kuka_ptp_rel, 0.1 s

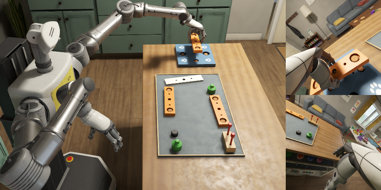R joints 94 82 -52 144 -90 99 -85, 378 -218 196, 0 0 -100, 98 -21 0, 104, tips 9 -10 133, 25 112 135, 7 113 135, -11 113 131. L joints 90 87 -106 59 117 -43 -3, 656 757 114, 1 1 -100, -97 -23 -1, 47, tips 13 -18 134, 26 -81 135, 7 -81 136, -11 -47 60. Torso joints 558. Base. Camera 699 -944 1052, -17 75 -63, 98 21 -2

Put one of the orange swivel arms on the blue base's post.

R: PTP_REL {A1 0.05, A2 0.09, A3 0.06, A4 -0.08, A5 0.11, A6 0.00, A7 -0.13}
L: PTP_REL {A1 0.16, A2 -0.33, A3 -1.93, A4 0.28, A5 1.20, A6 1.57, A7 -0.25}
L: GRIP(31.7)
SET_torso({t1 -0.9})
